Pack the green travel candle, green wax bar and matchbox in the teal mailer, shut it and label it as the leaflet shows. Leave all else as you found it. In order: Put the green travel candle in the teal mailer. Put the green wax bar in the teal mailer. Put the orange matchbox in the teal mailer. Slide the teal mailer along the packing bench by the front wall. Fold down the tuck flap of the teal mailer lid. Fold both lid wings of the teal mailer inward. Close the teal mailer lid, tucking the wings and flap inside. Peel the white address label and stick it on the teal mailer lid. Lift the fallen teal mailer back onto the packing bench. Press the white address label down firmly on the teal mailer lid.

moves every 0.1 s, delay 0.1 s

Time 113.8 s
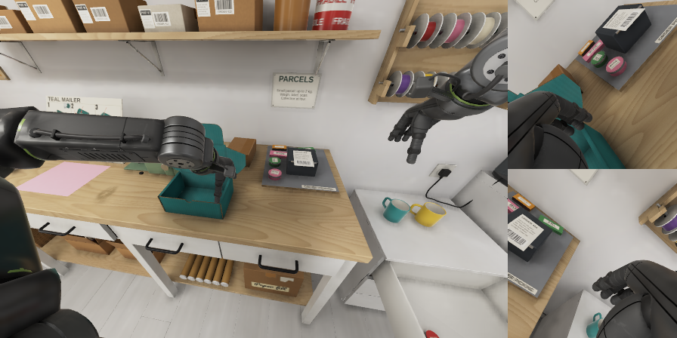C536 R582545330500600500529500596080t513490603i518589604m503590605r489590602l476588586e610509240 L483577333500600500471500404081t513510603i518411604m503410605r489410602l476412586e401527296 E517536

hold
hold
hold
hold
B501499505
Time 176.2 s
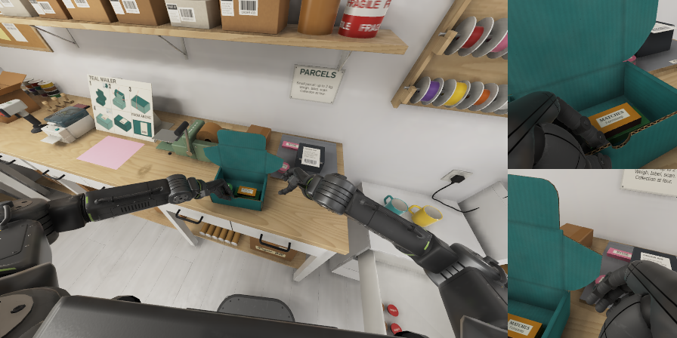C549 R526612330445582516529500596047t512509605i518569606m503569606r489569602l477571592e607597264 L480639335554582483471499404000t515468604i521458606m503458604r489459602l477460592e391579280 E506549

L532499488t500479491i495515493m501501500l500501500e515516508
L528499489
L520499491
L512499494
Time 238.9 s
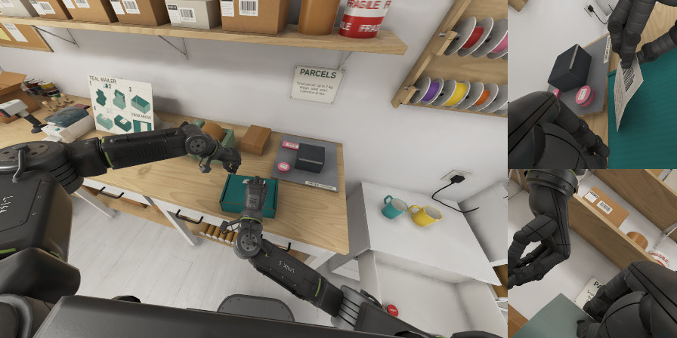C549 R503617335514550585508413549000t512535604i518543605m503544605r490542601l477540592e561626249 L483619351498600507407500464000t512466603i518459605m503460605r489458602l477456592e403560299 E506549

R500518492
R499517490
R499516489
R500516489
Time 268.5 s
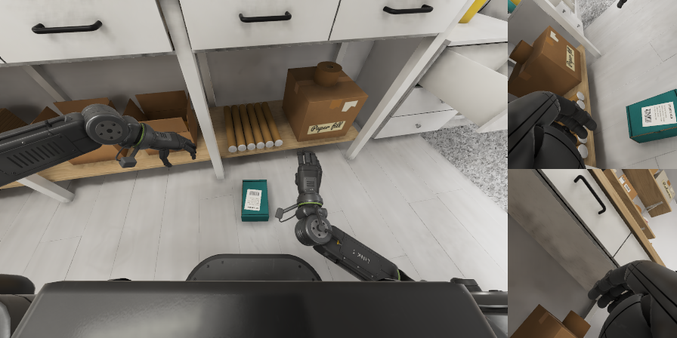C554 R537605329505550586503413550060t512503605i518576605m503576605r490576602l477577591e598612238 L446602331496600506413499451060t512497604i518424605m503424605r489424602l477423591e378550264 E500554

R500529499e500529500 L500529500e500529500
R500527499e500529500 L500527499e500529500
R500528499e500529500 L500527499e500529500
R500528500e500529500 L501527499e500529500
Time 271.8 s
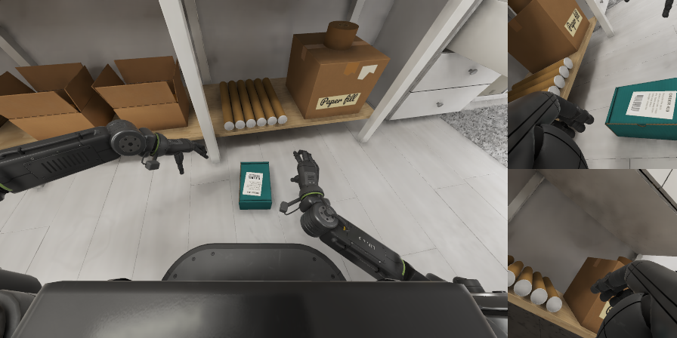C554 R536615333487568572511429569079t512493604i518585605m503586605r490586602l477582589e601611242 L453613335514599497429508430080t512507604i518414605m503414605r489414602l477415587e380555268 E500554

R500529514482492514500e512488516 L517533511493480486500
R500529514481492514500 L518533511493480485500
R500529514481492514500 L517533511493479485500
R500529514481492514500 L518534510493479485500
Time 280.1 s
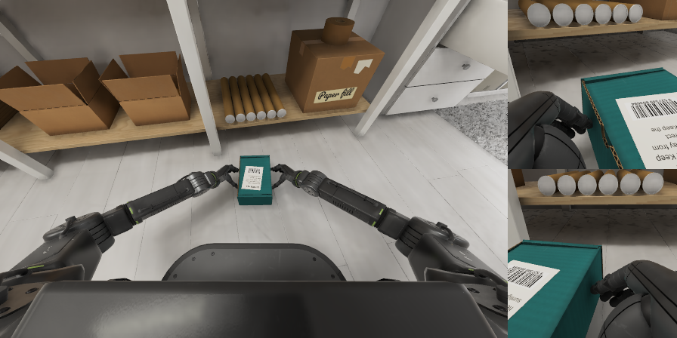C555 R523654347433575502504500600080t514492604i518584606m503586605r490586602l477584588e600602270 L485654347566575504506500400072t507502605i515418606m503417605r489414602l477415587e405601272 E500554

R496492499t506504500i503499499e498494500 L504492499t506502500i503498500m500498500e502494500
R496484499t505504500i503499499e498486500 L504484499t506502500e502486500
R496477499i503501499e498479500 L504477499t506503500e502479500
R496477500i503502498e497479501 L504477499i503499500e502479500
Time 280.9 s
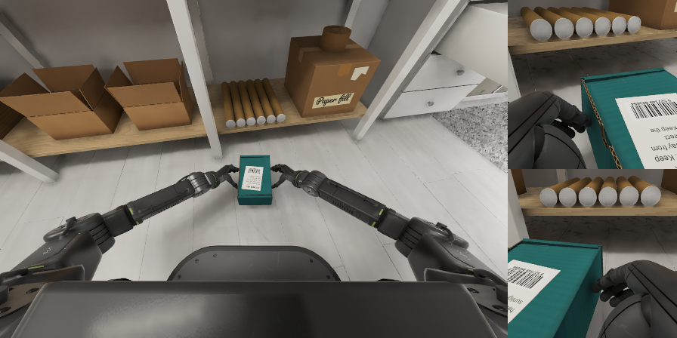C554 R523654347433575502504500600077t513496604i518586604m503586605r490586602l477584588e600602270 L485654347566575504506500400075t506503605i515415605m503415605r489414602l477415587e405601272 E500554

Ri502501501
Ri502500501
Rt504500500i502499502
Ri502498501
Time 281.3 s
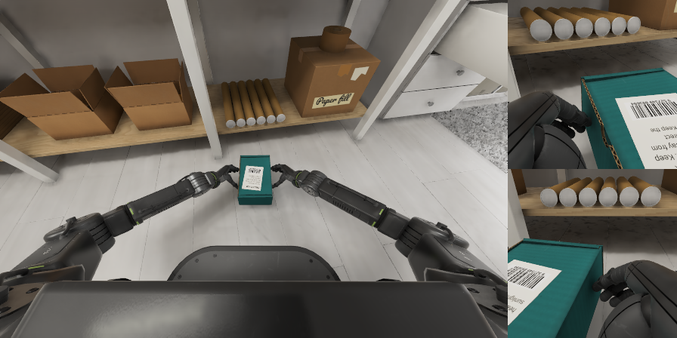C555 R523654347433575502504500600077t512497604i518588604m503586605r490586602l477584588e600602270 L485654347567575504506500400075t507503605i515415605m503415605r489414602l477415587e405601272 E500554

R497496500i502498501 L503496499
R497491500i502498501e498493501 L503491499e501492501
R497483499i502498501e498485501 L503483499e502484501
R497475499i502497501e498477501 L503475499e502476501
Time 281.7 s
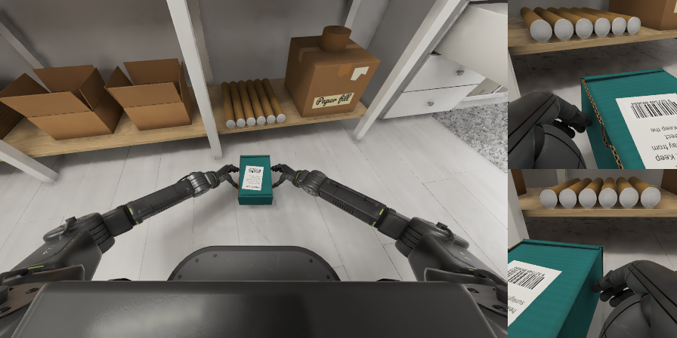C555 R523654348433574502504500600077t512496604i518587605m503586605r490586602l477584588e600602270 L485654347567575504506500400075t507503605i515415605m503415605r489414602l477415587e405601272 E500554

R497468499e499472501 L503468499e500472501
R497464500e500471501 L503464499e500470501
R497465500e500470501 L503465500e500470501
R496468499e499471501 L503467500e501471501
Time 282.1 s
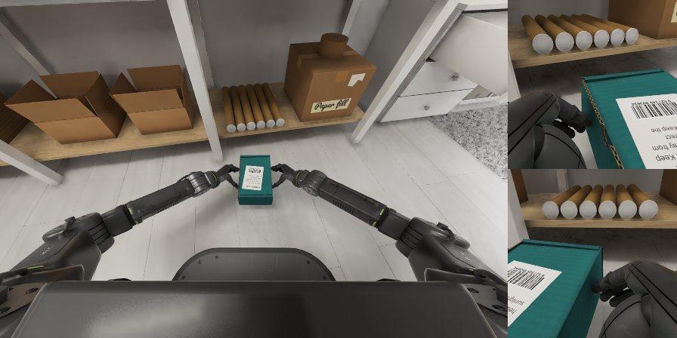C555 R523653347433574503504500600077t512496604i517586605m503586605r490586602l477584588e601602269 L485653347567575504506500400076t507503605i515415606m503415605r489414602l477415587e405601272 E500554

R496470499e499471501 L503470500e501471501
R496470499i503497501e498472501 L503470499e501472501
R497470499t505501500e498472501 L503470499t506502500e501472501
R497470499e498472501 L503471499e502472501
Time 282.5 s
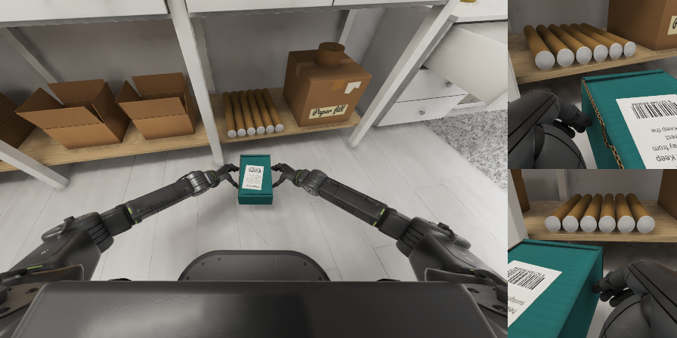C555 R523653347433575503504500600077t511496604i517586605m503586605r490586602l477584588e601602270 L485653347567575504506500400076t507503605i515416606m503415605r489414602l477415587e405601272 E500554

R497470499e498471501 L503470500e502472501
R496469500i503496501e498471502 L503470500e502471501
R496469500e498471502 L503470499e502471501
R496470499e498471502 L503470499e502471501
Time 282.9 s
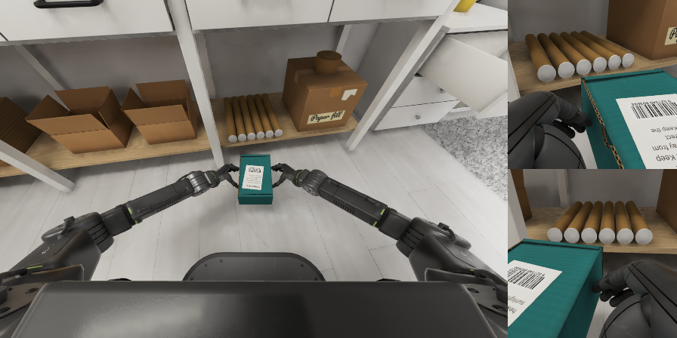C555 R523653347433575503504500600077t511496604i517587605m503586605r490586602l477584588e601602269 L485653347567575504506500400076t507504604i515415606m503415605r489414602l477415587e405601272 E500554

R497474499i503495501e497472501 L503473499e503473500
R497480499e496477501 L503479499e504477500
R497488499i503495502e497486501
Re498494501 Lt505503500
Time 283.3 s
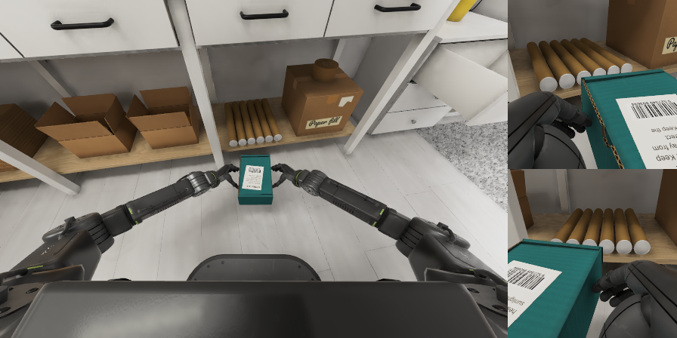C555 R523653348433575503504500600077t511496604i517586605m503586605r490586602l477584588e600601269 L485653347567575504506500400076t507504604i515415606m503415605r489414602l477415587e405600272 E500554

Ri503494502
hold
hold
R496497499 L503497499t506501500
R496495499e498496501 L503495499e501496501
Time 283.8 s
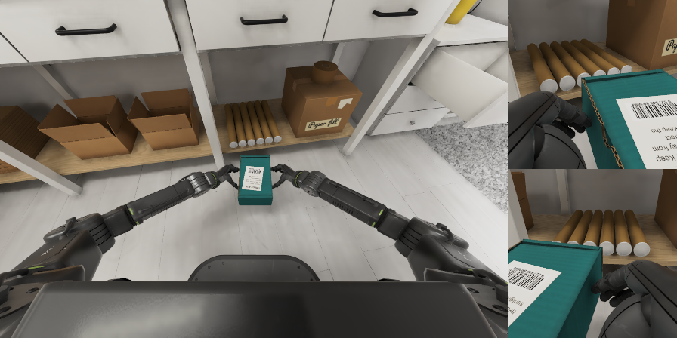C555 R523654347433574503504500600077t512496604i518585605m503586605r490586602l477584588e600602269 L485654347566575504506500400077t507505604i515416606m503415605r489414602l477415587e405601272 E500554

R496491499e498492502 L503491499e502492501
R497486499e498487502 L503486499e502487501
R497481499i503495501e498483501 L503482499e502483501
R497477499e499478501 L503477499e502479501
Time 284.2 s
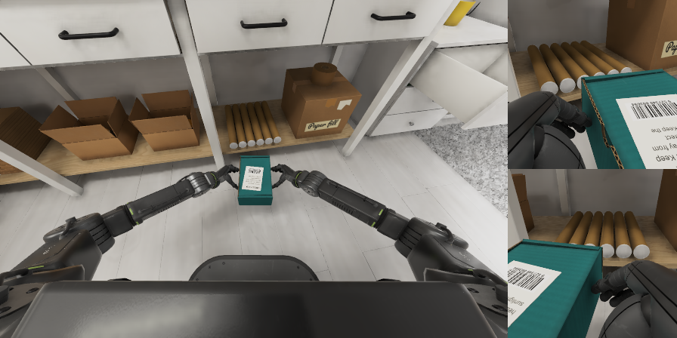C555 R523654347433574503504500600077t512496604i517585605m503586605r490586602l477584588e600602269 L485654347566575504506500400077t507505604i515416606m503415605r489414602l477415587e405601272 E500554

R497472499e499474502 L503472500e502475501
R497468499e500471502 L503468500e501472502
R497463499e501470502 L503464500e500470502
R497465499e500471502 L503465499e500470502
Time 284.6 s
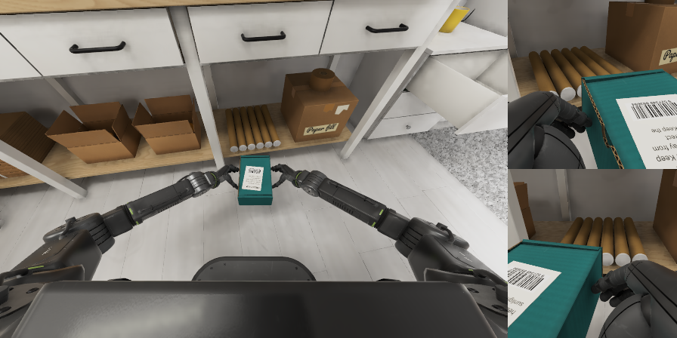C555 R523654347433574503504500600077t512496604i518585605m503586605r490586602l477584588e600602269 L485654347567575504506500400077t507505604i515416606m503415605r489414602l477415587e405601272 E500554

R496466499e500471502 L503466499t505501501e500471501
R496469499e499472502 L503469499e501472501
R496471499e498472502 L503471499e502473501
R497471499e498472502 L503471499e502472501
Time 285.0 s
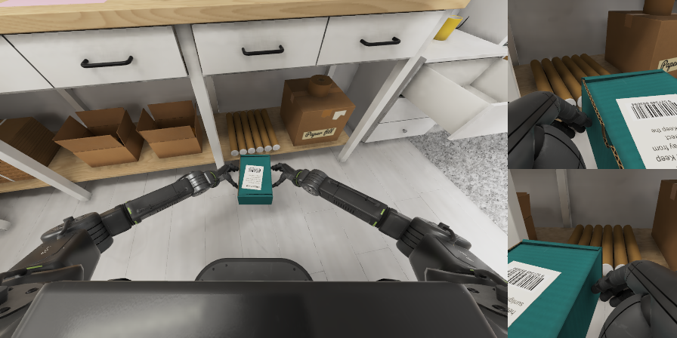C555 R523652347433575503504500600077t512496604i518585605m503586605r490586602l477584588e601603269 L485653347567575504506500400077t507505604i515416606m503415605r489414602l477415587e404602272 E500554

R497471499e498472502 L503470499e502472501
R497471499e498472501 L503471499e502472501
R496470499e498472502 L503470499e502472501
R496470499e498472502 L503471499e502472501
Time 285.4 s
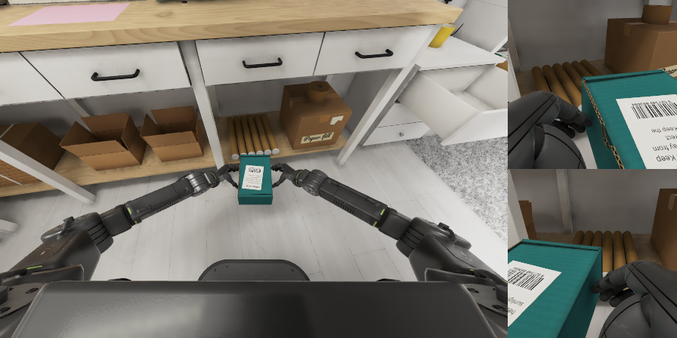C555 R523653347433575503504500600077t512496604i518585605m503586605r490586602l477584588e601603269 L485653347567575504506500400077t507505604i515416606m503415605r489414602l477415587e404602272 E500554

R496469499e499471502 L503469499e502471502
R497470499e499471502 L503470499e502471502
R497470499e498471502 L503470499e502472502
R497469499e498472501 L503470499e502472501
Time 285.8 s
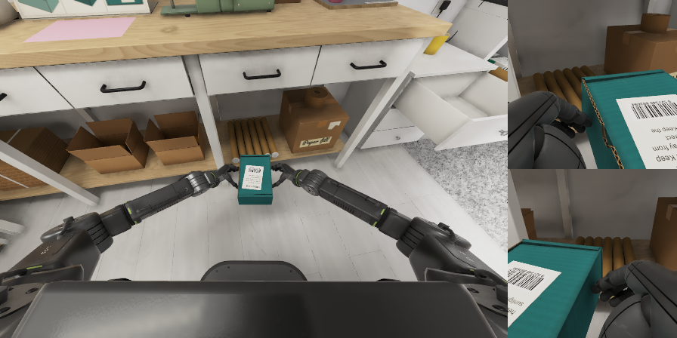C555 R523653347433575503504500600077t512496604i518585605m503586605r490586602l477584588e601603269 L485653347567575504506500400077t507505604i515416606m503415605r489414602l477415587e404602272 E500554

R496470499e498472501 L503470499e502472501
R496470499i503496501e498472502 L503470499e502472501
R496469499e499471502 L503469499e502472502
R497470499e499471502 L503470499e502472502
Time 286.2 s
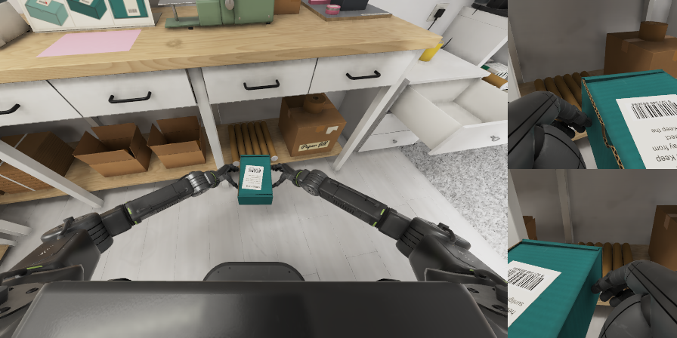C555 R523653347433575503504500600077t512496604i518585605m503586605r490586602l477584588e601603269 L485653347567575504506500400077t507505604i515416606m503415605r489414602l477415587e404602272 E500554

R497471499e498472502 L503471499e502472502
R497470499i503496502e498472501 L503471499e502472502
R496471499e498472501 L503471499e502472502
R496470499e498472502 L503470499e502472502
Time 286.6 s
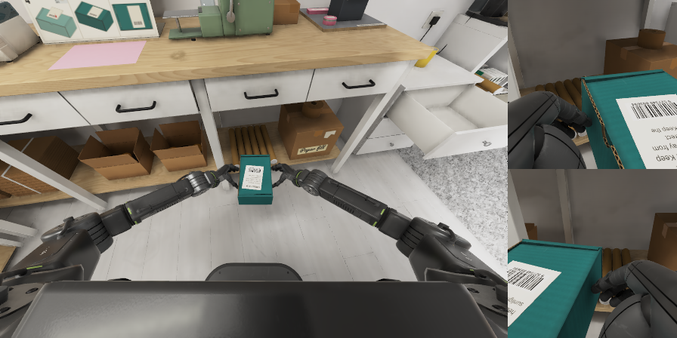C555 R523653347433575503504500600077t512496604i518585605m503586605r490586602l477584588e601602269 L485653347567575504506500400077t507505604i515416606m503415605r489414602l477415587e404601272 E500554

R496470499e498472502 L503470499e502472502
R497470499e499472502 L503470499e502472501
R497470498e498472501 L503471499e502472501
R497470498e498471501 L503470499e502472501
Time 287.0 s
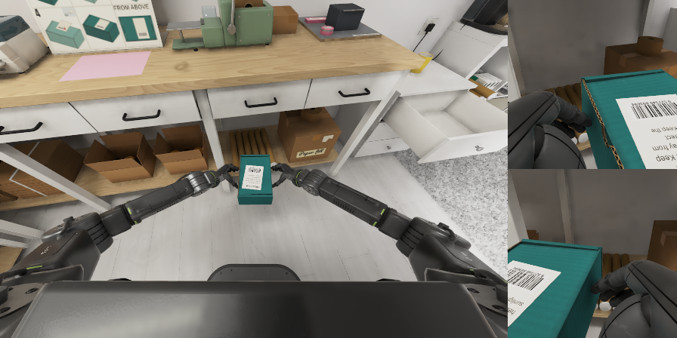C555 R523653347433575503504500600076t512496604i518585606m503586605r490586602l477584588e601602269 L485653347567575504506500400077t507505604i515415606m503415605r489414602l477415587e404600272 E500554

R496469498e498471502 L503469499e502471502
R496469499e498471502 L503470499e502471502
R496469499e498471502 L503469499e502471502
R497470499e498471502 L503470499e502471502
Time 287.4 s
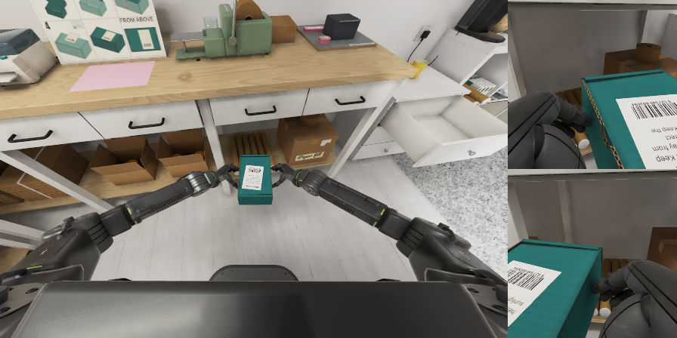C555 R523653347433575503504500600076t512496604i518585605m503586605r490586602l477584588e601603269 L485653347567575504506500400077t507505604i515416606m503415605r489414602l477415587e404602272 E500554

R497471499e498471502 L503470499e502472501
R497473499e497472502 L503473499e503473501
R496476499e496474502 L503477499e504475501
R496481499i503497501e497479502 L503482499e504479501
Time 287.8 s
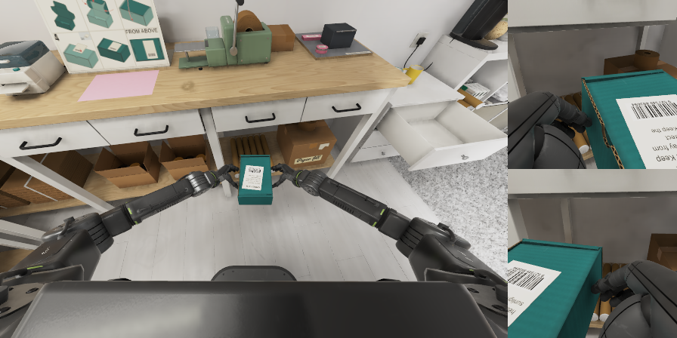C555 R523653347433574503504500600076t512496604i518585605m503586605r490586602l477584588e601603269 L485653347567575504506500400077t507505604i515416606m503415605r489414602l477415587e405602272 E500554

R496486498e497485502 L503487499e503486501
L503491499e502492501
R497495499 Le502497501
R497497499
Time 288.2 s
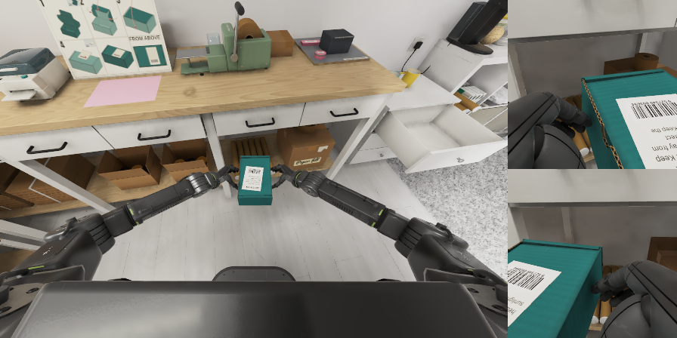C554 R523655347433574503504500600076t512497604i518585605m503586605r490586602l477584588e600602269 L485655347567575504506500400077t507505604i515416606m503415605r489414602l477415587e405601272 E500554

hold
hold
Ri503497500
R497495499 L504496498
R497492499e498494501 L504492498e501493502
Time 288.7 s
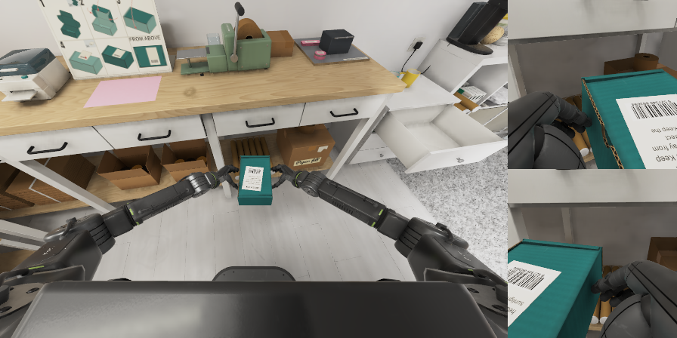C555 R523654347433574503504500600076t512497604i518586605m503586605r490586602l477584588e600602269 L485655347567575504506500400077t507505604i515416606m503415605r489414602l477415587e405601272 E500554

R497487499e498489501 L503487499e501488502
R497482498i503496501e498483501 L503481499e502482502
R496477498e498478502 L503477499e502478502
R497472498e499474502 L503472499e502474502
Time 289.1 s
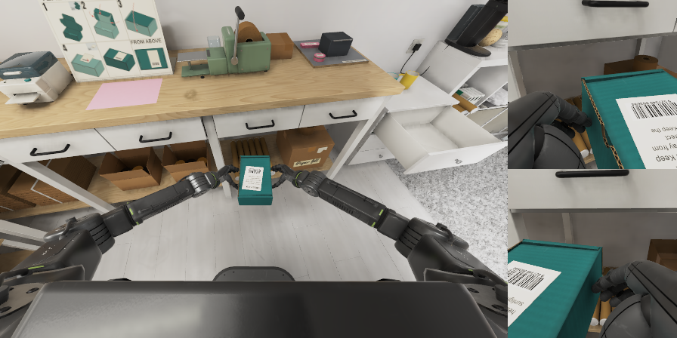C555 R523654347433574503504500600076t512497604i518586605m503586605r490586602l477584588e600603269 L485654347567575504506500400077t507505604i515416606m503415605r489414602l477415587e405602272 E500554

R497468499i503496502e499471502 L503468499e501471502
R497463499e500469502 L503463498e500469502
R496464499e500469502 L503464498e500469502
R496466499e499470502 L503466498e501470502
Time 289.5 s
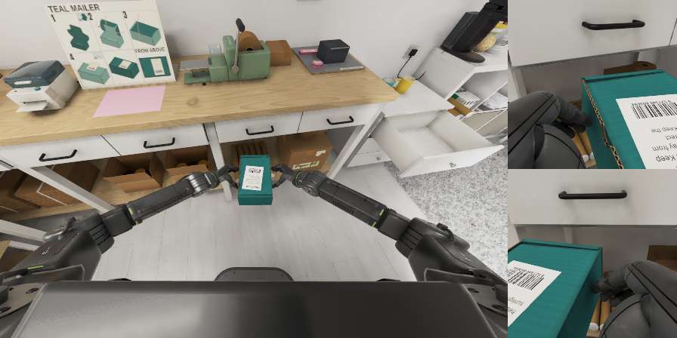C555 R523653347433574503504500600076t512497604i518585605m503586605r490586602l477584588e600603269 L485653347567575504506500400077t507505604i515415606m503415605r489414602l477415587e405602272 E500554

R496467499e499470502 L503468499e501471502
R497468499e499471502 L503469499e502471502
R497470498e499471502 L503470499e502472502
R497470498e498472502 L503470499e502472502
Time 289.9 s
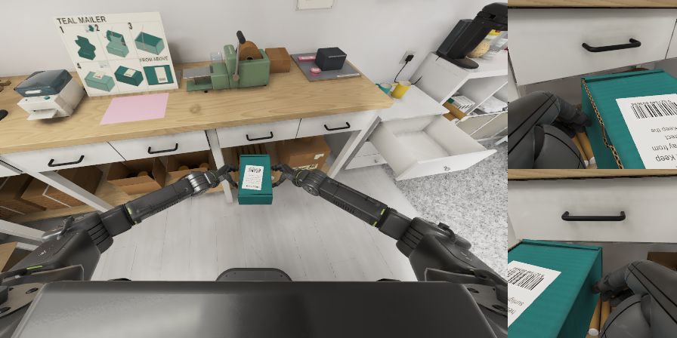C555 R523652347433575503504500600076t512497604i518585606m503586605r490586602l477584588e601603269 L485653347567575504506500400077t507504604i515415606m503415605r489414602l477415587e404602272 E500554

R496471498e498472502 L503471499e502472502
R496470499e498472502 L503470499e502472502
R496470499i502496500e498472502 L503470499e502472502
R497471499e498472502 L503471498e502472501
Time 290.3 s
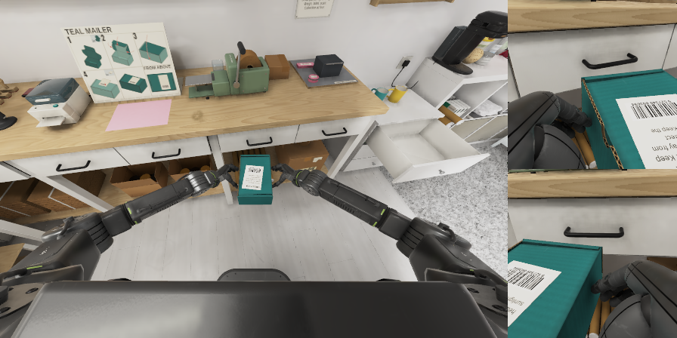C555 R523653347433575503504500600076t512497604i518585605m503586605r490586602l477584588e601603269 L485653347567575504506500400077t507505604i515415606m503415605r489414602l477415587e404602272 E500554

R497469498e498471502 L503470498e502472502
R497470498e498471502 L503470498e502472501
R497470498e498471502 L503470499e502472502
R496471499e498472502 L503471499e502472502
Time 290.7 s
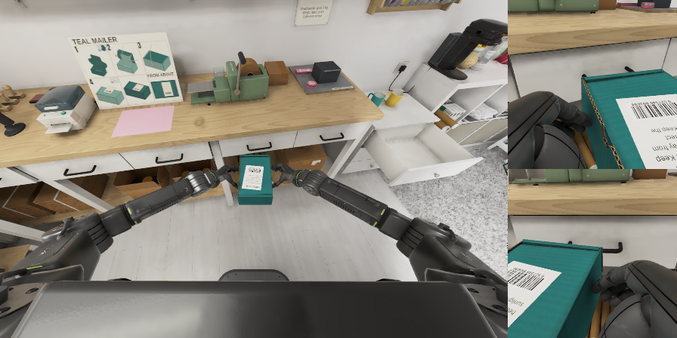C555 R523652347433575503504500600076t512496604i518586605m503586605r490586602l477584588e601602269 L485653347567575504506500400077t507505604i515416606m503415605r489414602l477415587e404601272 E500554

R496470499i503496502e498472502 L503470499e502472502
R496470499e498472502 L503470499e502472502
R497470498e498472502 L503470498e502472501
R497470498e498471502 L503470498e502472501
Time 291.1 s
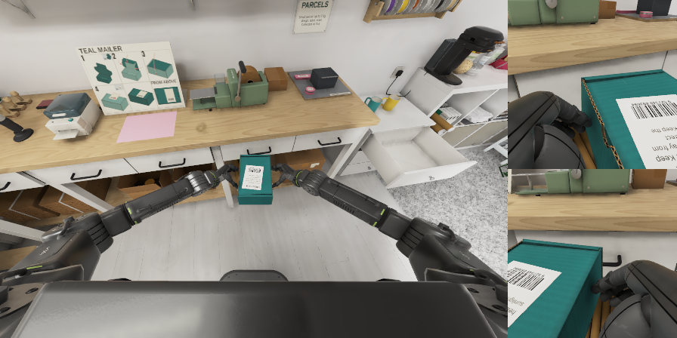C555 R523653347433575503504500600076t512497604i517585605m503586605r490586602l477584588e601602269 L485653347567575504506500400077t507505604i515416606m503415605r489414602l477415587e404601272 E500554

R497469498i503497501e498471502 L503469498e502471502
R496469499e498470502 L503469499e502471502
R496469499e498470502 L503469499e502471502
R496469499e498470503 L503470499e502471502
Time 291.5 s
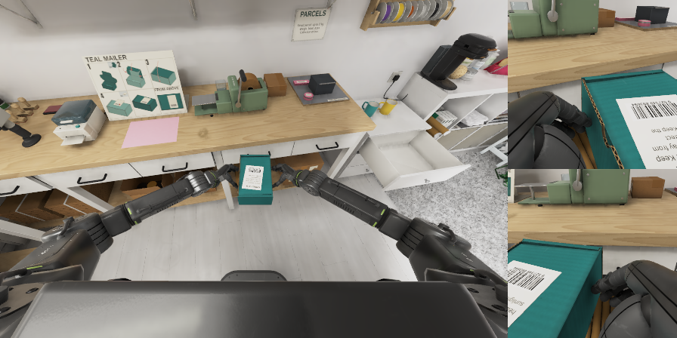C555 R523653347433575503504500600076t512497604i517585605m503586605r490586602l477584588e601603269 L485653347567575504506500400077t507505604i515416606m503415605r489414602l477415587e404602272 E500554

R497469498e499471502 L503469498e502471502
R497470498e498471502 L503470498e502472502
R497470498e498472502 L503471498e502472502
R497470498e498472502 L503471499e502472502
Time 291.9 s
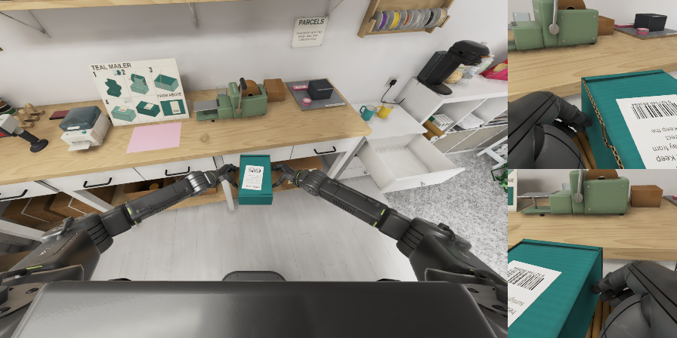C555 R523653347433575503504500600076t512497604i518585605m503586605r490586602l477584588e601603269 L485653347567575504506500400077t507505604i515416606m503415605r489414602l477415587e404602272 E500554

R496470499e498472502 L503471499e502472502
R496471499e498472502 L503470499e502472502
R496471499e498472503 L503471498e502472502
R497473498i503498501e497473502 L503473498e503473501
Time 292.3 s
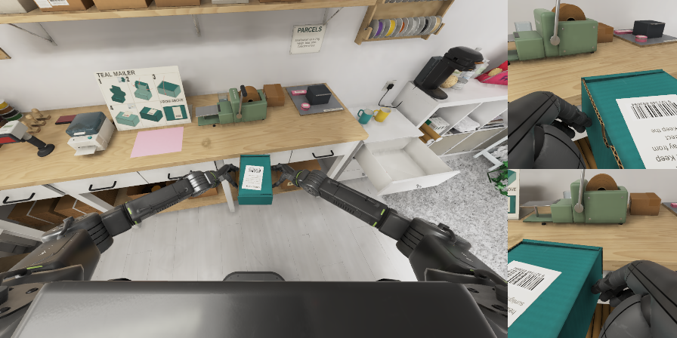C555 R523653347433575503504500600076t512497604i517585605m503586605r490586602l477584588e601603269 L485653347567575504506500400077t507505604i515416606m503415605r489414602l477415587e404602272 E500554

R497477498e496473502 L503477498e504475501
R497482498e496479502 L503482498e504480501
R496487498e497486502 L503487498e503486502
Re498493502
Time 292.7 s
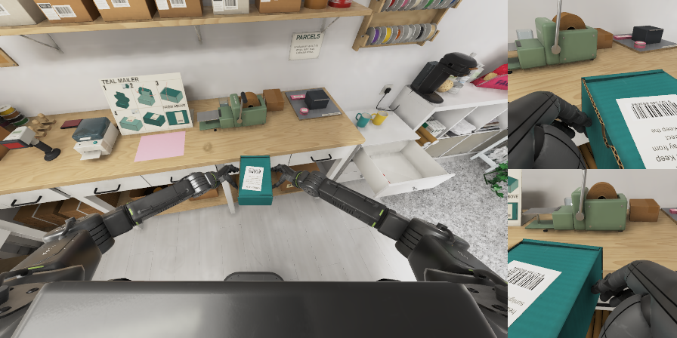C554 R523654347433574503504500600076t512497604i518585606m503586605r490586602l477584588e600603269 L485654347567575504506500400077t507505604i515415606m503415605r489414602l477415587e405602271 E500554

Ri503498500
R497497499
hold
Ri503499499
Ri503500499
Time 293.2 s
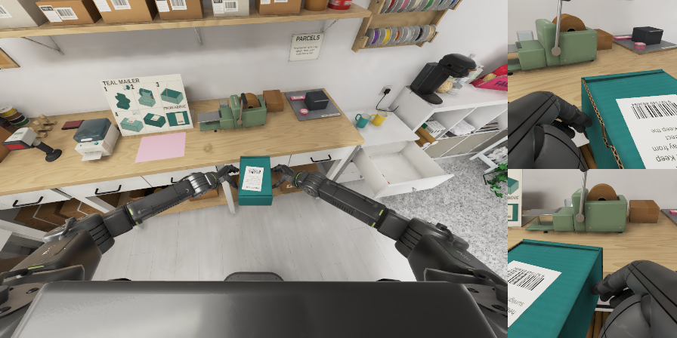C555 R523654347433574503504500600076t512496604i518584606m503586605r490586602l477584588e600602269 L485654347567575504506500400077t507505604i515415606m503415605r489414602l477415587e405601271 E500554

Ri503500499
Ri504502498
Ri504503498 B503497501
Ri504503497 B509492502
Ri503502499 B515487504
B521481506
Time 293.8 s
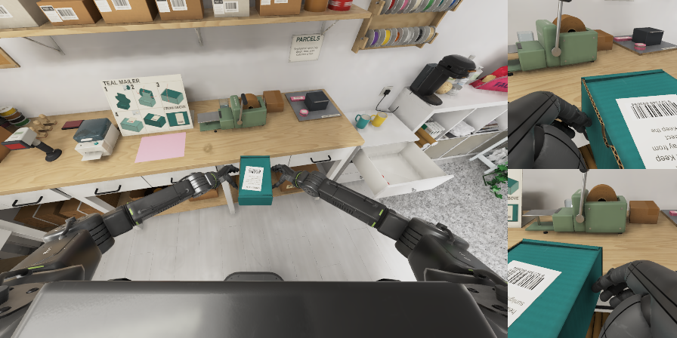C554 R523654348434575503504500600076t512497604i518586604m503586605r490586602l477584588e601602270 L485654348567574504506500400077t507504604i515415605m503415605r489414602l477415587e406601273 E500554

Ri503501501 L506500501 B527476507
Ri503499501 B533471508
Ri502498501 B538467510
B543463511
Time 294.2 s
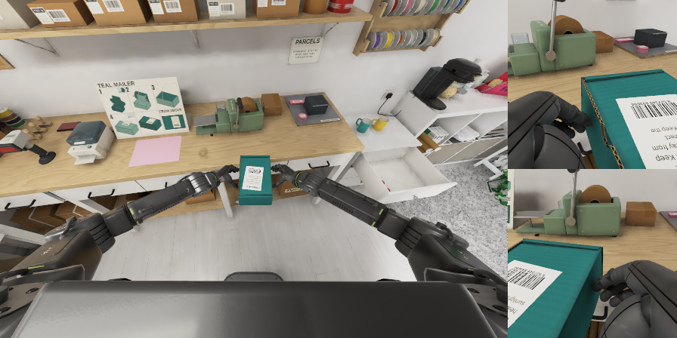C554 R523654348433575503504500600076t512498604i518588604m503586605r490586602l477584588e601602270 L485654348567574504506500400077t507504604i515415605m503415605r489414602l477415587e406601272 E500554

Ri502498501 B547459512
B550456513
B553454514
Ri502497501 B555453514
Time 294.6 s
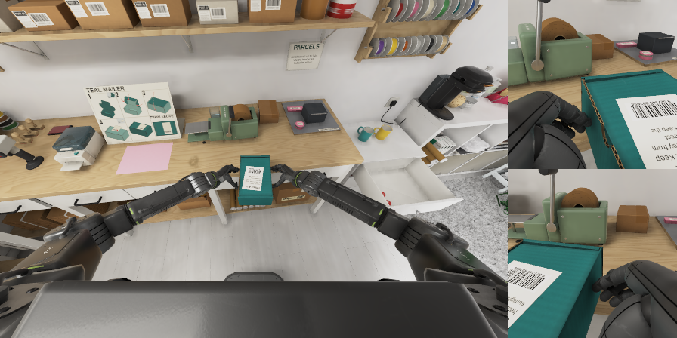C554 R523654348433575503504500600076t511498604i518587604m503586605r490586602l477584588e603602273 L485654348567574504506500400077t507504604i515415605m503415605r489414602l477415587e408601274 E500554

B556452514
B556452515
B555452515
Ri502497501 B554453514
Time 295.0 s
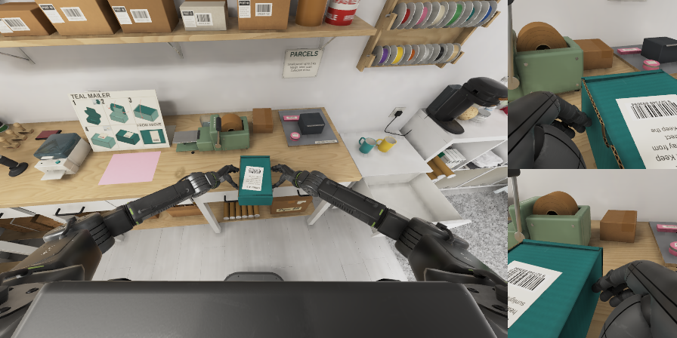C555 R523654347433574503504500600076t511497604i518587605m503586605r490586602l477584588e600602269 L485654347566575504506500400077t507505604i515415605m503415605r489414602l477415587e405601272 E500554

B552454513
Ri502496501 B550456513
B546459512
B542463511
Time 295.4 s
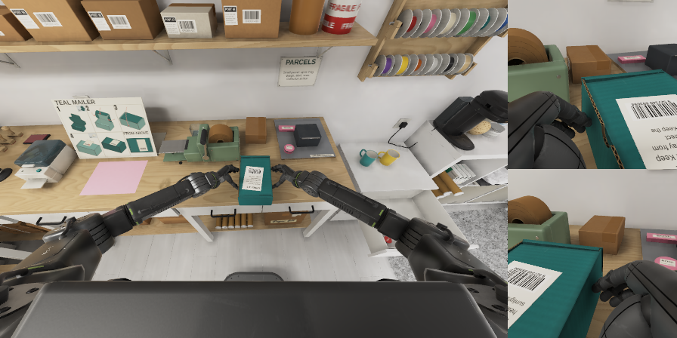C555 R523654347433574503504500600076t511497604i518587605m503586605r490586602l477584588e602602272 L485654347566575504506500400077t507505604i515415605m503415605r489414602l477415587e407601273 E500554

R495498497 B538468510
Ri502495502 B533472509
B527476507
Ri502494502 B521481505
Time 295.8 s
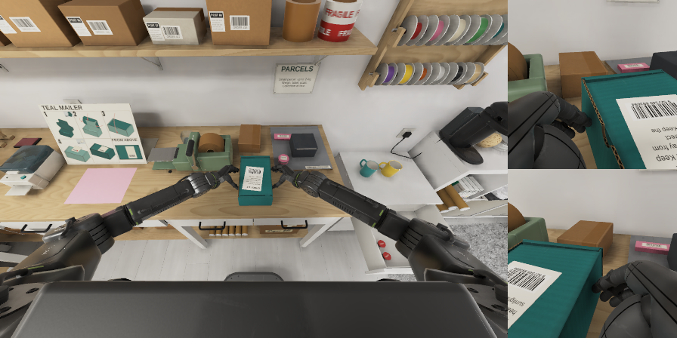C555 R523654347433574503504500600076t511497604i518586605m503586605r490586602l477584588e600602268 L484654347566575504506500400077t507505604i515415606m503415605r489414602l477415587e404601271 E500554

B514487504
B508493502
hold
hold
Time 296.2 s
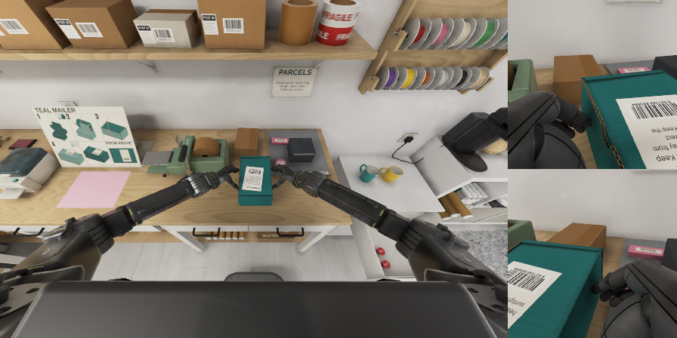C555 R523654347433574503504500600076t511497604i517585605m503586605r490586602l477584588e600602268 L484654346566575504506500400077t507505604i515416606m503415605r489414602l477415587e404601270 E500554

hold
Ri503495501
hold
hold
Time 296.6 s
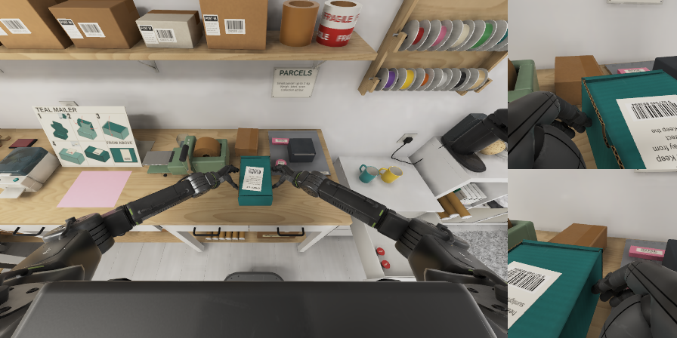C554 R523654347433575503504500600076t512497604i517585605m503586605r490586602l477584588e601602269 L485654347567574504506500400077t507505604i515416606m503415605r489414602l477415587e405601272 E500554

hold
Ri503495502
hold
hold
